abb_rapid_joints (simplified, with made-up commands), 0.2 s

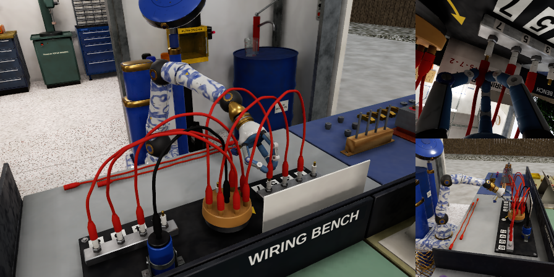R joints -27 7 -3 98 -45 25 -26, 635 180 115, 85 5 -52, 3 99 15, 9, tips 0 -20 145, 7 5 143, -6 6 142. Torso joints 267. Base. Camera 1258 -283 592, -82 36 -45, 42 91 -4
MoveAbsJ [-27.1,6.9,-2.6,98.4,-45.5,25.0,-25.8], v10, fine, tool0;
g_MoveTo 8.6;
Set_thumb [0.0,-20.0,145.0];
Set_index [6.9,4.7,143.4];
Set_middle [-5.8,6.3,141.8];
Set_torso [267.1];
Set_base [0.0,0.0,0.0];

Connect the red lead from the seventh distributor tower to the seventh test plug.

MoveAbsJ [-27.5,7.1,-3.1,99.4,-47.2,24.1,-23.9], v30, fine, tool0;
g_MoveTo 4.8;
Set_thumb [-1.0,7.9,128.0];
Set_index [6.4,-9.4,139.2];
Set_middle [1.8,-11.8,131.2];
